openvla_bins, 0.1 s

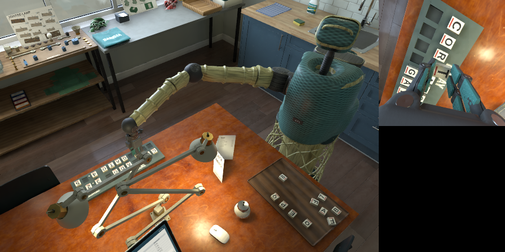R -305 162 1556, 4 71 71, 72 47 -51, 35. Base. Camera 1301, -3 -71 -71

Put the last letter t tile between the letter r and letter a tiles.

124 134 133 128 135 133 50 128 128 128
